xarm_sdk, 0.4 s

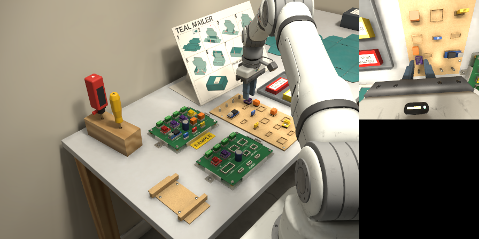R 564 -494 42, 0 0 -100, 0 100 0, 25. Base. Camera -37 409 715, 59 -55 -59, -70 -71 -4
arm.set_servo_cartesian([564.4, -494.2, 41.6, -179.8, 0.0, -180.0])
arm.set_gripper_position(193)
base.move(0.0, 0.0, 0.0)

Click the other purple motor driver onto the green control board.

arm.set_servo_cartesian([563.6, -494.3, 26.0, -179.8, 0.0, -180.0])
